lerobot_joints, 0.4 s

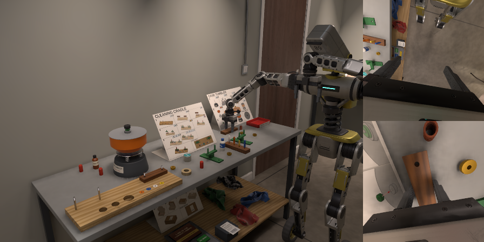R joints 95 107 -137 71 104 -50 -41, 136 -670 16, 0 0 -100, -1 100 0, 47. L joints 116 8 -79 106 -61 96 -79, 276 -37 392, 0 0 -100, 0 100 0, 110. Torso joints 472. Base. Camera 1760 651 773, -62 -72 -31, -75 66 -3
{"right_j1.pos": 95.4, "right_j2.pos": 107.1, "right_j3.pos": -136.9, "right_j4.pos": 71.2, "right_j5.pos": 104.4, "right_j6.pos": -50.4, "right_j7.pos": -41.0, "right_grip.pos": 43, "left_j1.pos": 116.1, "left_j2.pos": 8.4, "left_j3.pos": -79.1, "left_j4.pos": 105.6, "left_j5.pos": -61.0, "left_j6.pos": 96.0, "left_j7.pos": -78.6, "left_grip.pos": 100, "t1.pos": 472.5, "forward.pos": 0.0, "left.pos": 0.0, "turn_left.pos": 0.0}

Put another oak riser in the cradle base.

{"right_j1.pos": 93.6, "right_j2.pos": 108.4, "right_j3.pos": -132.8, "right_j4.pos": 72.9, "right_j5.pos": 102.4, "right_j6.pos": -52.3, "right_j7.pos": -39.8, "right_grip.pos": 32, "left_j1.pos": 116.1, "left_j2.pos": 8.5, "left_j3.pos": -79.1, "left_j4.pos": 105.7, "left_j5.pos": -61.0, "left_j6.pos": 96.0, "left_j7.pos": -78.6, "left_grip.pos": 100, "t1.pos": 472.5, "forward.pos": 0.3, "left.pos": 0.0, "turn_left.pos": 0.0}
